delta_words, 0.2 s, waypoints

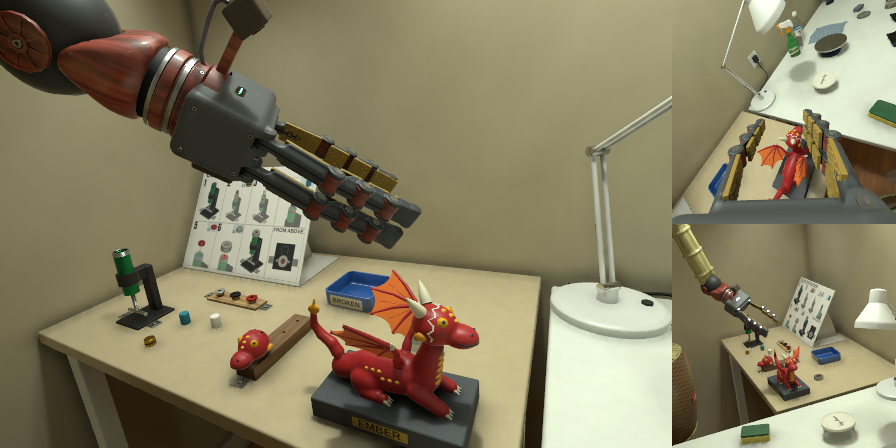R 35 75 341, 81 55 19, -1 34 -94, 62. Camera 371, -3 27 96, 99 11 0

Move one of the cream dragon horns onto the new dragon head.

R left 20 down 32 away 6 tipaway 1 cw 1 tipleft 10 close 40
